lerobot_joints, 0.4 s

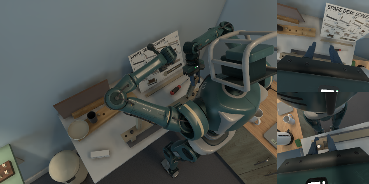R joints 89 23 -78 121 -55 94 104, 216 -35 319, -50 0 -87, 2 100 -1, 27. L joints 116 45 -87 130 -88 92 -97, 388 138 393, 43 -1 -90, -2 -100 0, 45. Torso joints 489. Base. Camera -98 569 1220, 42 -29 -86, -56 -83 0
{"right_j1.pos": 89.3, "right_j2.pos": 22.6, "right_j3.pos": -78.2, "right_j4.pos": 120.7, "right_j5.pos": -54.9, "right_j6.pos": 94.4, "right_j7.pos": 103.8, "right_grip.pos": 24, "left_j1.pos": 116.2, "left_j2.pos": 45.5, "left_j3.pos": -87.1, "left_j4.pos": 129.5, "left_j5.pos": -87.5, "left_j6.pos": 91.8, "left_j7.pos": -97.1, "left_grip.pos": 41, "t1.pos": 488.7, "forward.pos": 0.0, "left.pos": 0.0, "turn_left.pos": 0.0}

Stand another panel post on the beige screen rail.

{"right_j1.pos": 88.5, "right_j2.pos": 22.8, "right_j3.pos": -78.8, "right_j4.pos": 121.0, "right_j5.pos": -56.1, "right_j6.pos": 93.7, "right_j7.pos": 103.4, "right_grip.pos": 1, "left_j1.pos": 116.2, "left_j2.pos": 45.5, "left_j3.pos": -87.1, "left_j4.pos": 129.5, "left_j5.pos": -87.6, "left_j6.pos": 91.8, "left_j7.pos": -97.1, "left_grip.pos": 41, "t1.pos": 488.7, "forward.pos": 0.0, "left.pos": 0.1, "turn_left.pos": 0.0}
